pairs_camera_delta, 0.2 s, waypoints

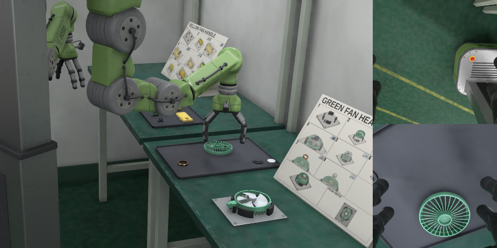R 124 42 1797, -5 95 32, -100 -7 6, 102, tips 19 -59 147, 18 59 147, -18 59 146, -18 -59 147. L -456 -165 2070, -5 94 35, 76 26 -59, 126, tips 18 74 147, 18 -74 147, -18 -74 147, -18 74 147. Base. Camera 745, 5 -94 -35

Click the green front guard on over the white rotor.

R: position x=-7 y=-12 z=+46 rotation rx=+1.4 ry=+0.1 rz=+0.1 grip=+1 thumb thumb_x=+0 thumb_y=+0 thumb_z=+0 index index_x=+0 index_y=+0 index_z=+0 middle middle_x=+0 middle_y=+0 middle_z=+0 ring ring_x=+0 ring_y=+0 ring_z=+0 | L: position x=+0 y=+0 z=+0 | base forward=+0 left=+0 turn_left=+0.0
